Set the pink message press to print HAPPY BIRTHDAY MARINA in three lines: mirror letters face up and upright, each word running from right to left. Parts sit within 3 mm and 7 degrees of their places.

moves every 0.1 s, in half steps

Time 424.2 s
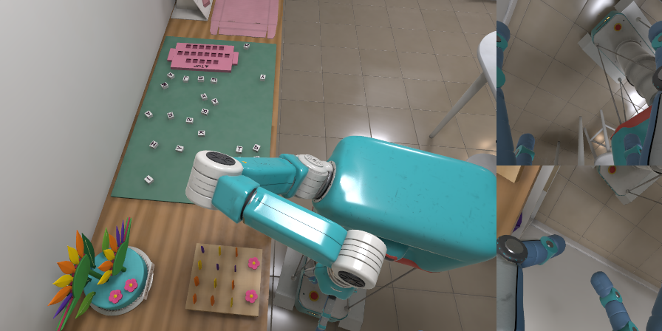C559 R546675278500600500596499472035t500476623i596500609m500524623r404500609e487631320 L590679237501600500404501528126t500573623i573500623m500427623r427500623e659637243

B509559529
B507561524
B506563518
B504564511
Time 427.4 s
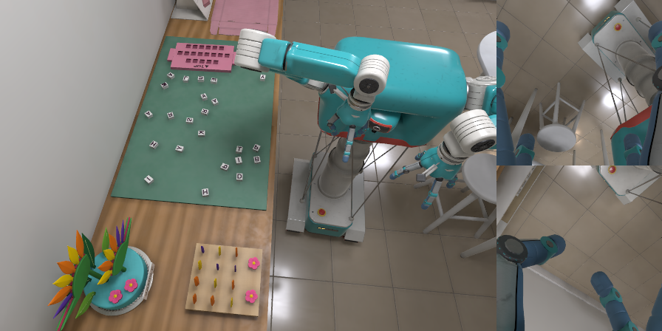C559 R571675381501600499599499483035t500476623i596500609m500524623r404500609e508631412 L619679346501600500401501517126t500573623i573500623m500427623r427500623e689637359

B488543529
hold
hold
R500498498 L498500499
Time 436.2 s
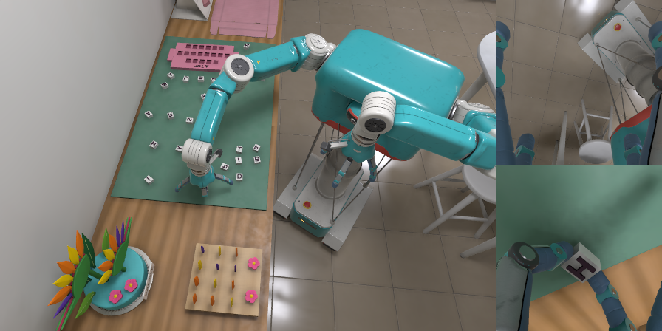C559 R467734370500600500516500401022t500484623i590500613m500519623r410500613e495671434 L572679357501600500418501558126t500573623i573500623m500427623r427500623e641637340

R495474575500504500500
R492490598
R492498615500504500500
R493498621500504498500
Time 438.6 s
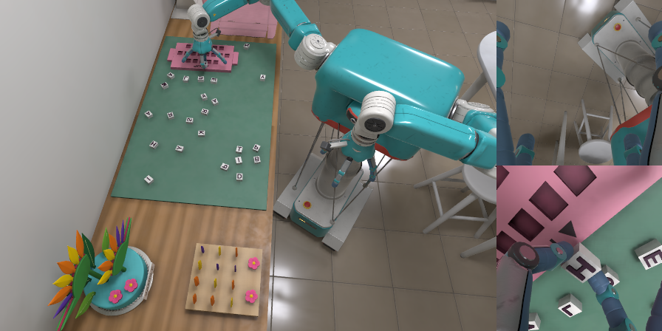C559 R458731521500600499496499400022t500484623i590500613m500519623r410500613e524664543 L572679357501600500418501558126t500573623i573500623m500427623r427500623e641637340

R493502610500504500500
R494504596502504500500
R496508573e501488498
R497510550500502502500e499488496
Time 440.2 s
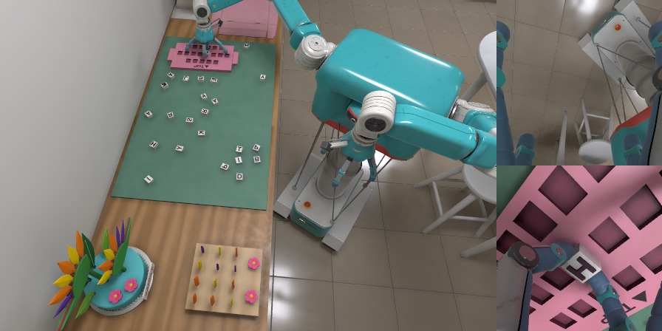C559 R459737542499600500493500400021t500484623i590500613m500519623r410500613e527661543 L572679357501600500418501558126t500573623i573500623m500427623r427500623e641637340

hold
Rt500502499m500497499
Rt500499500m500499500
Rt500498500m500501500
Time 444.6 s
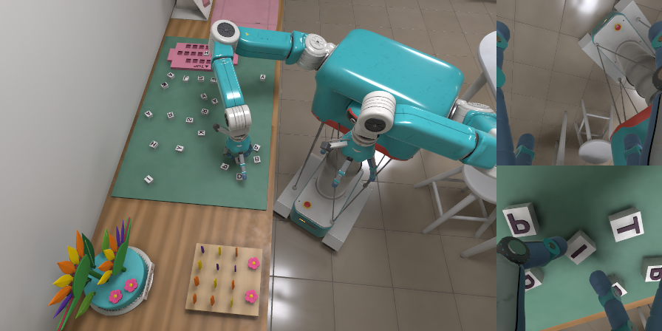C559 R496735399500600500597500523031t500478623i596500609m500522623r404500609e484666468 L572679357501600500418501558126t500573623i573500623m500427623r427500623e641638340

R502532501500502500500
R502526501t500504500m500496500
R502514501t500505500m500495500
Rt500505500m500495500
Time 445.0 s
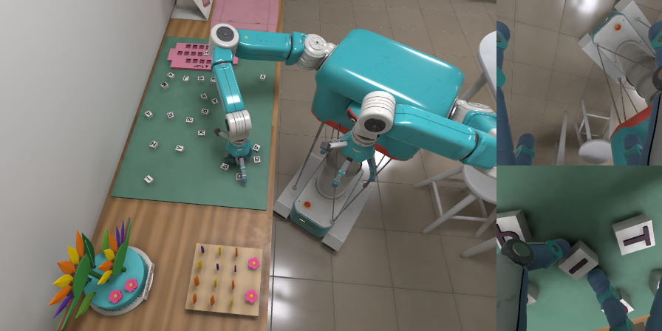C559 R496740399500600500598500522024t500482623i596500609m500519623r404500609e484668467 L572679357501600500418501558126t500573623i573500623m500427623r427500623e641638340

R500498502t500505500m500495500
Rt500502500m500497499
Rt500503499i499500501m500495498r502500501
Ri498500502m500495498r503500502
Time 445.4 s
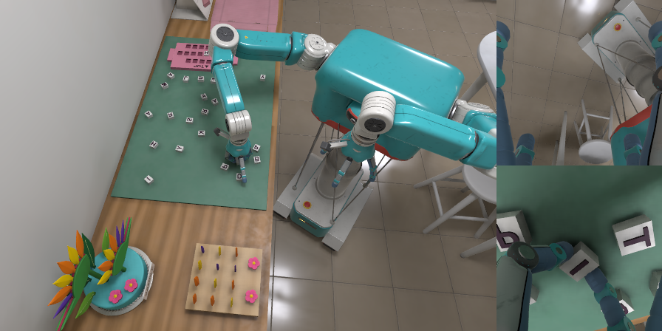C559 R496740399500600500598500522018t500484623i596500609m500516623r405500610e484668467 L572679357501600500418501558126t500573623i573500623m500427623r427500623e641638340

Rt500503499i497500502r503500502
Ri497500502r504500503
Rr502500502
Ri497500502r502500502
R500494500r502500502
R500480500
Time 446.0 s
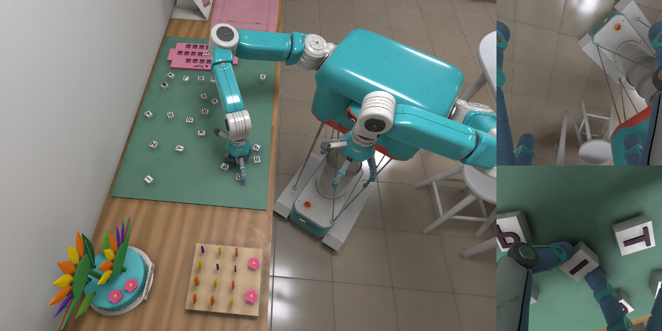C559 R496739399500600500598500522018t500484623i590500613m500516623r409500613e484668468 L572679357501600500418501558126t500573623i573500623m500427623r427500623e641638340

R501462504
R497456523
R492462545500502500500
R483478576500504500500e504480577
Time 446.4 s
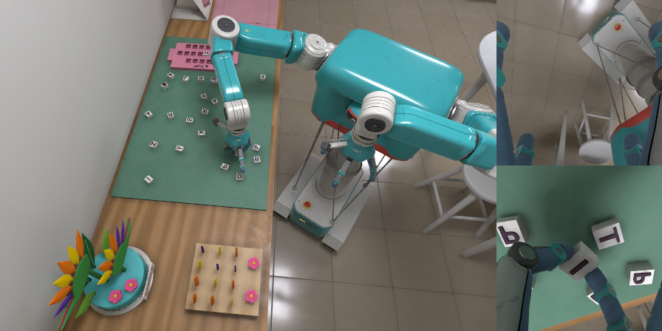C559 R495732404500600500598500522018t500484623i590500613m500516623r410500614e484665473 L572679357501600500418501558126t500573623i573500623m500427623r427500623e641638340

R477490602500506500500e510482603
R472496617500506498500
R471500624500506498500
R472500626500506500500
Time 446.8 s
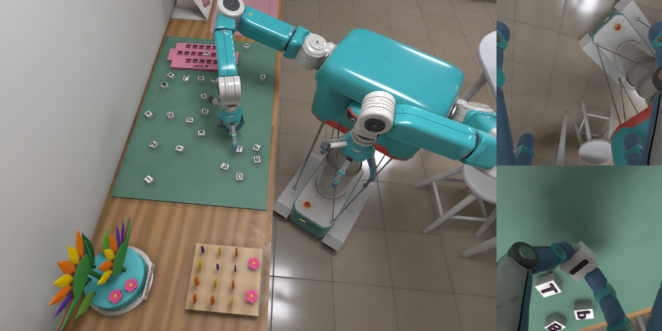C559 R488732431500600499599500517018t500484623i590500613m500516623r410500614e488662498 L572679357501600500418501558126t500573623i573500623m500427623r427500623e641637340

R472498626500506500500
R469496624500508500500
R469498624502508500500
R471498624502506500500
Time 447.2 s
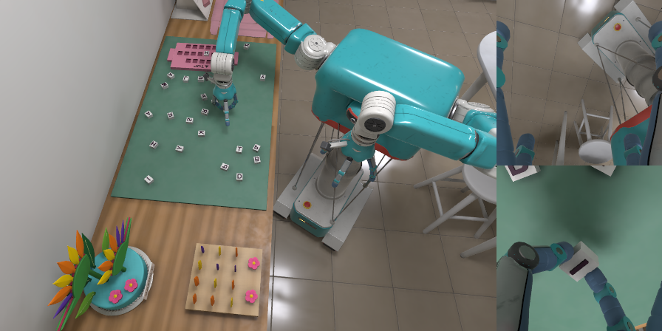C559 R482731458500600500599500512018t500484623i590500613m500516623r410500614e501659522 L572679357501600500418501558126t500573623i573500623m500427623r427500623e641637340

R471498624500506500500e578496580
R470498626500508500500e578500570
R469498624500508500500e575498558
R469498624500506500500e568496546
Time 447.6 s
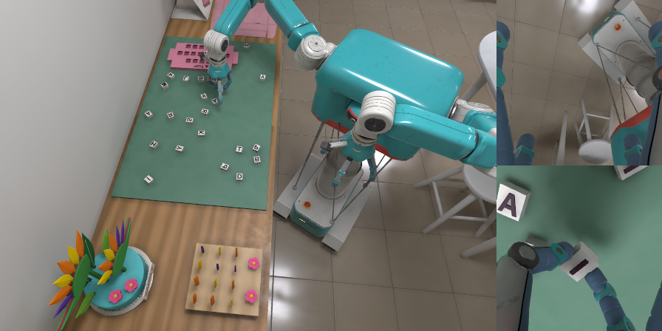C559 R476731485500600499600500506018t500484623i590500613m500516623r410500614e518658537 L572679357501600500418501558126t500573623i573500623m500427623r427500623e641637340

R469500624500506502500e562498537
R470500626502506501500e552500529
R470498626502506500500e542502521
R469498624500506500500e532504515
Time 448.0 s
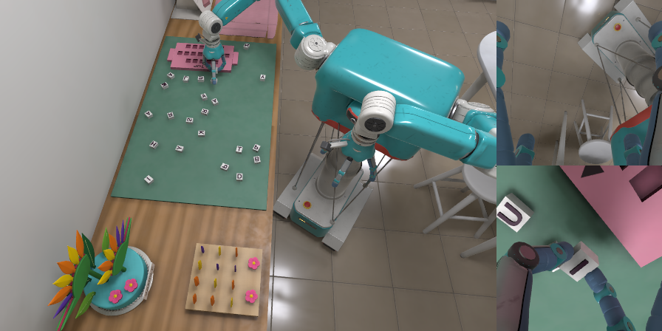C559 R469731512500600500600500502018t500484623i590500613m500516623r410500614e530658544 L572679357501600500418501558126t500573623i573500623m500427623r427500623e641637340

R469498624500506500500e523506511
R471498624500506500500e509496502
R471500622502508500500t500503498i499500501m500497499e497490495
R473500613502506501500e485486489
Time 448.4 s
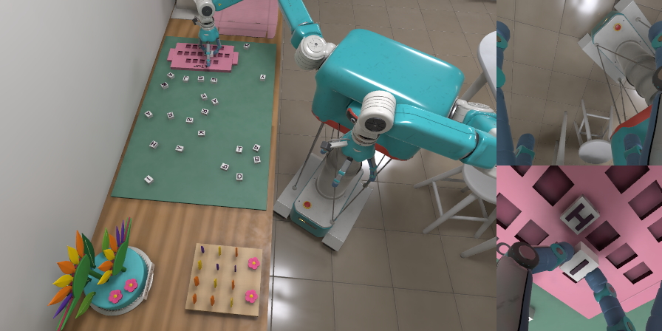C559 R463732539500600500600500496018t500485623i590500614m500516623r410500614e532658545 L572679357501600500418501558126t500573623i573500623m500427623r427500623e641637340

R476500600502504501500
R481502576500504502500
R488504552
R494502526
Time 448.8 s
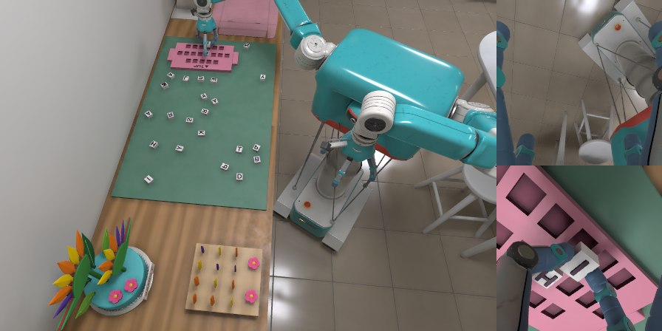C559 R460733553500600499600500494018t500485622i589500614m500516623r410500614e528659543 L572679357501600500418501558126t500573623i573500623m500427623r427500623e641637340

R498500509502500500500
hold
hold
R500504500
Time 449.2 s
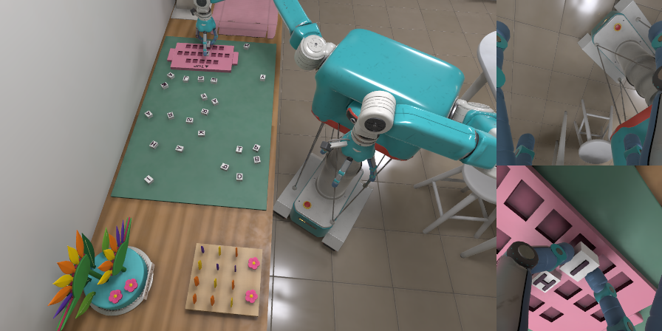C559 R460733554500600500600500494018t500485622i589500614m500516623r410500614e528659543 L572679357501600500418501558126t500573623i573500623m500427623r427500623e641637340

R500510500
R500512500
R500510500
R500508500
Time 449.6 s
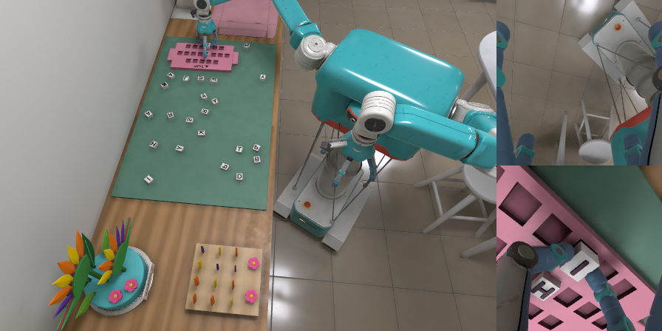C559 R460736554500600500600500494018t500485622i589500614m500516623r410500614e527660543 L572679357501600500418501558126t500573623i573500623m500427623r427500623e641637340

R500506502
hold
R500500500
hold
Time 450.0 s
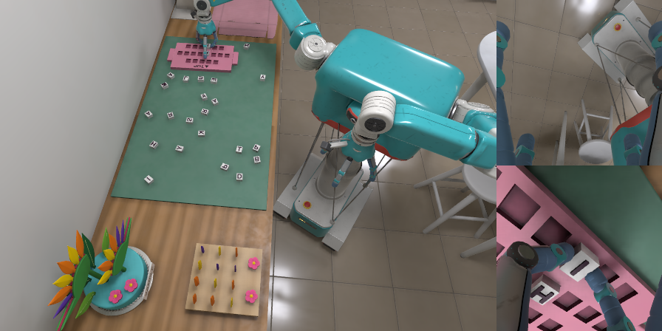C559 R459737554500600500600500494018t500485622i589500614m500516623r410500614e526660543 L572679357501600500418501558126t500573623i573500623m500427623r427500623e641637340

hold
Rt500502500
Rt500501500m500499500
Rt500499500m500501500
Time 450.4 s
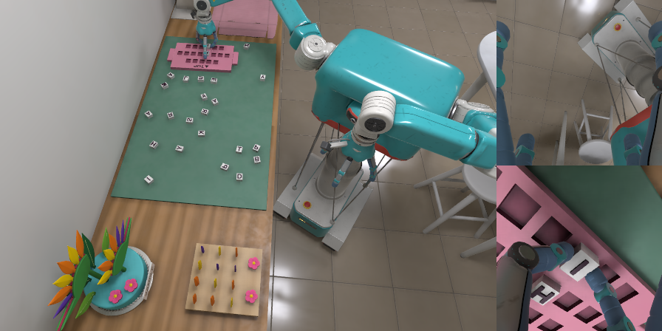C559 R459737554500600500600500494019t500484623i589500614m500517624r410500614e526660543 L572679357501600500418501558126t500573623i573500623m500427623r427500623e641637340

Rt500498500m500502500
Rt500497500m500503500
Rm500503500
Rt500498500i503500498r497500498
Ri505500496r495500496
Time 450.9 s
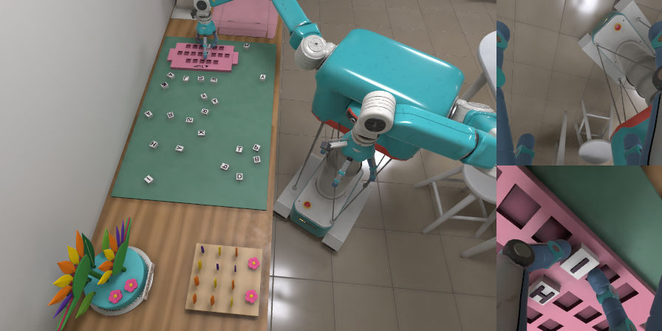C559 R459737554500600500600500494025t500481623i590500614m500520624r410500614e526660543 L572679357501600500418501558126t500573623i573500623m500427623r427500623e641637340

R502494501t500497500i505500496m500502500r495500496
R502482501i504500496r497500497
R501468498t500496500m500503500r498500498
R506472480500496500500t500497500i502500498m500503500r498500498
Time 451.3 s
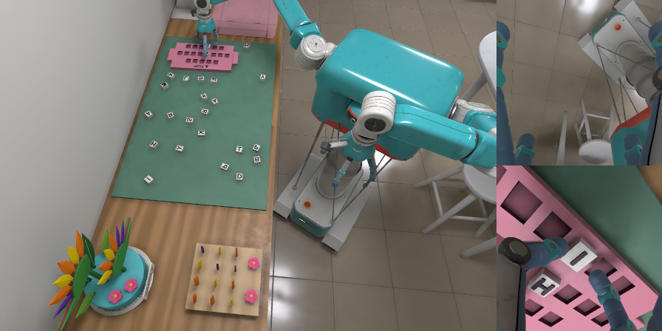C559 R460733554500600500600500494030t500478623i594500610m500522624r407500611e527659543 L572679357501600500418501558126t500573623i573500623m500427623r427500623e641637340

R511484460500488500500r498500498
R519494432500478500500i501500500e520490506
R526496408498472500500e520490506
R528496393498470500500r498500498e515490503
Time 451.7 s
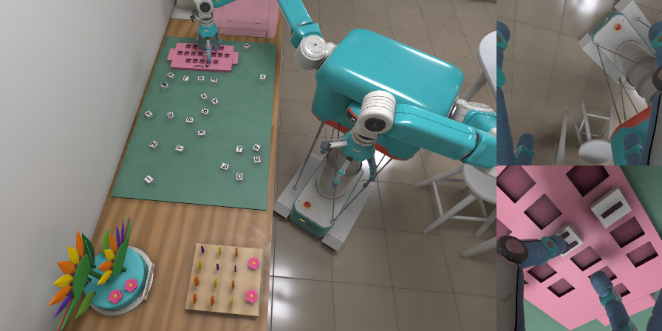C559 R463731540500600500600500509034t500476623i597500608m500524624r408500612e531656544 L572679357501600500418501558126t500573623i573500623m500427623r427500623e641637340

R531498388500468500500e506490499
R531498386500466500500r498500498e497492495
R531498386500466500500r496500496e488496493
R531498386498466500500
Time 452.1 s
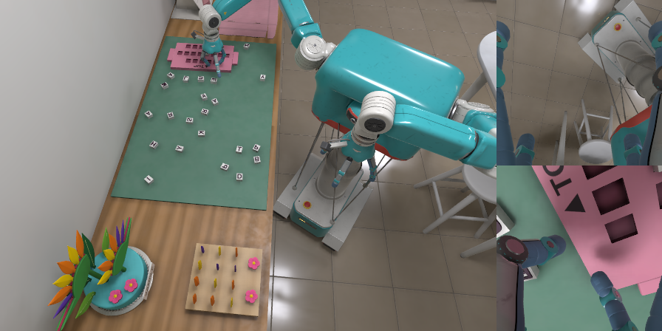C559 R469731515500600501594500533034t500476623i596500609m500524624r409500613e531654543 L572679357501600500418501558126t500573623i573500623m500427623r427500623e641637340

R531496386498466499500
R531496388500468498500
R531498388500468500500
R531498386498466500500e444512472
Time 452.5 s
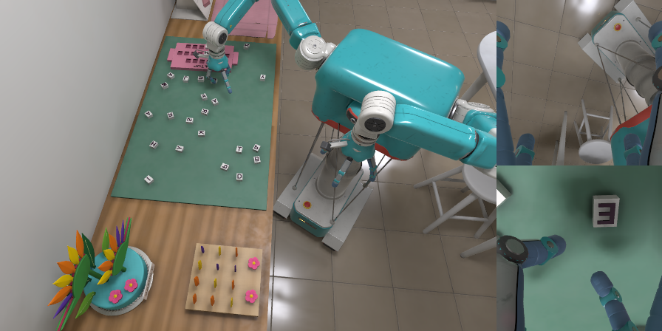C559 R476731490500600501584500555034t500476623i596500609m500524624r408500612e523654538 L572679357501600500418501558126t500573623i573500623m500427623r427500623e641637340

R531496386498466500500e436518464
R531496386500466500500
R531498388500466500500
R531496386500466500500
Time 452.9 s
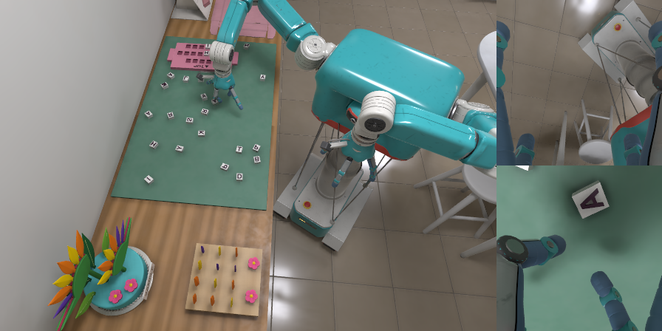C559 R482732465500600500567500575034t500476623i596500609m500524624r408500612e508657529 L572679357501600500418501558126t500573623i573500623m500427623r427500623e641637340

R531496388500466500500
R531496386498468500500
R531498386498468500500
R531498388500466500500
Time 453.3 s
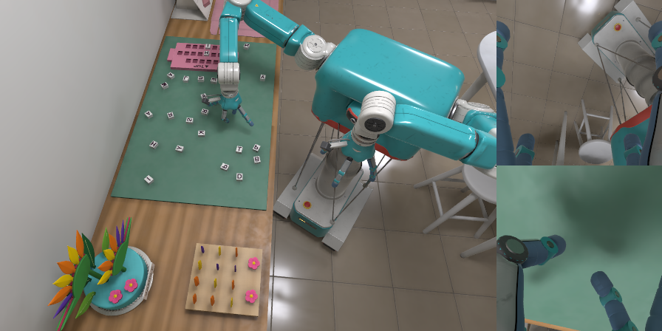C559 R489732440500600500546500589034t500476623i596500609m500524624r408500612e493662510 L572679357501600500418501558126t500573623i573500623m500427623r427500623e641637340

R530496390500466500500e452518392
R527496397500470500500e465510395
R526498408498474500500
R521502431498480500500
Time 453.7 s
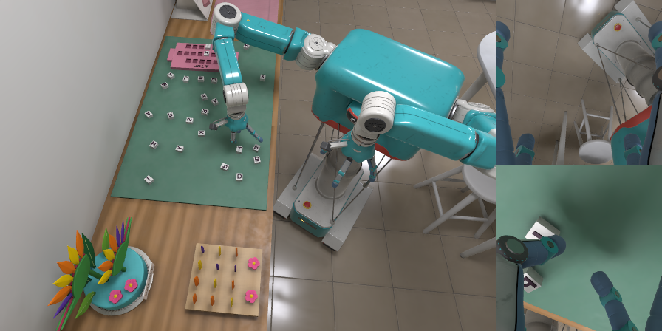C559 R494732420500600501527499596034t500476623i596500609m500524624r408500612e485665487 L572679357501600500418501558126t500573623i573500623m500427623r427500623e641637340

R514504456500486500500
R507502478500492500500
hold
hold
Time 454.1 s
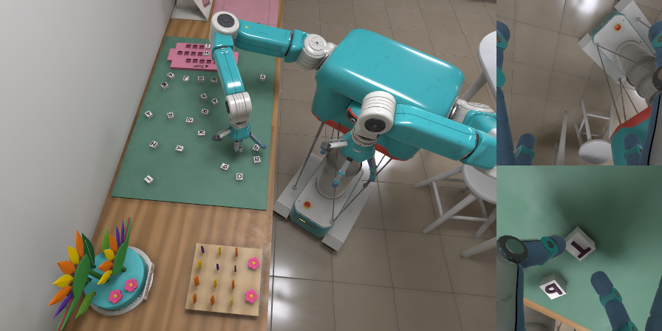C559 R496733411500600500518500598034t500476623i596500609m500524624r408500612e484666480 L572679357501600500418501558126t500573623i573500623m500427623r427500623e641637340

hold
hold
R500514502
R500528502500502500500
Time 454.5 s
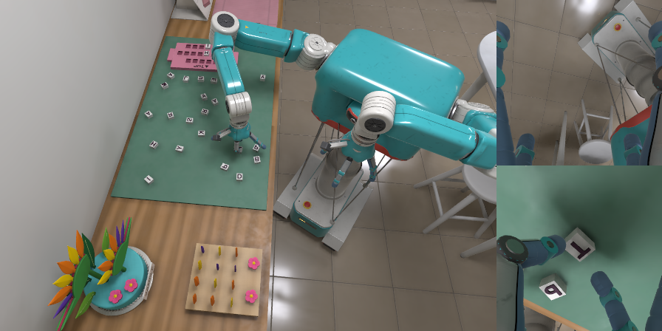C559 R496734411500600500518500598034t500476623i596500609m500524624r408500612e484667480 L572679357501600500418501558126t500573623i573500623m500427623r427500623e641637340

R502532501
R502526500t500504500m500495499
R500514502t500510500m500494499
R500504502t500505500m500494500
